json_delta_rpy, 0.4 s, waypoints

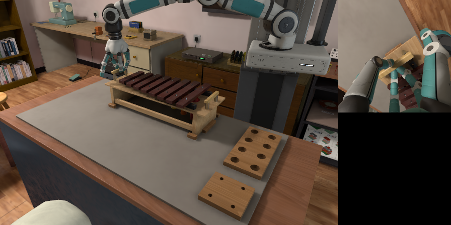R 327 -674 170, -10 -1 -100, 24 97 -3, 10, tips 0 -15 146, 89 -29 145, 7 9 146, -8 9 145, -89 -29 146. Base. Camera 1286 -54 571, -81 -31 -50, -36 93 0

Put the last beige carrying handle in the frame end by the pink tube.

{"arm": {"position": {"x": 0.2, "y": 2.0, "z": -13.2}, "rotation": {"roll": 0.4, "pitch": 0.1, "yaw": 0.0}, "grip": 0.12, "thumb": {"thumb_x": 0.0, "thumb_y": 31.0, "thumb_z": -24.0}, "index": {"index_x": 0.1, "index_y": -0.1, "index_z": -0.1}, "middle": {"middle_x": 3.7, "middle_y": -24.6, "middle_z": -12.8}, "ring": {"ring_x": -6.0, "ring_y": -20.0, "ring_z": -9.0}, "little": {"little_x": 0.1, "little_y": -0.1, "little_z": 0.1}}, "base": {"forward": -0.1, "left": -0.1, "turn_left": 0.0}}
